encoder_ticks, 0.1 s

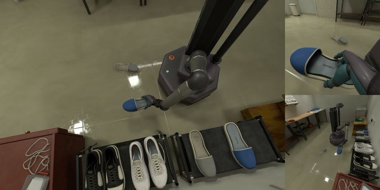R joints 3 56 -20 109 120 -37 18, 403 -301 201, 31 -46 -83, -83 -56 0, 58, tips 14 -1 125, 14 99 125, 6 45 62, -10 43 56, -22 42 50. Torso joints 78. Base. Camera 735 -163 1308, -33 -14 -93, -32 95 -3
2080,2689,1820,3285,3414,1623,2252,58,14,-1,125,14,99,125,6,45,62,-10,43,56,-22,42,50,78,0,0,2048

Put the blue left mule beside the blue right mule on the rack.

1977,2595,1809,3418,3357,1630,2313,43,15,17,126,15,83,128,6,45,62,-10,43,56,-22,42,50,78,0,0,2048
